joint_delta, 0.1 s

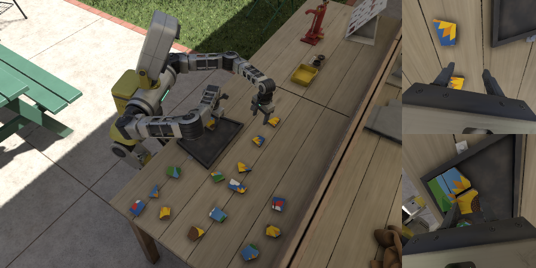R joints 110 2 -103 103 -72 74 23, 321 68 57, 0 0 -100, 95 -30 0, 46. L joints 90 28 -80 71 87 -99 98, 543 164 79, 0 0 -100, -82 58 0, 65. Torso joints 265. Base. Camera 617 -871 1173, -22 59 -78, 94 35 0

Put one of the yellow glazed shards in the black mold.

R492497491501491491506491 L500509502470495500461500 B500500500
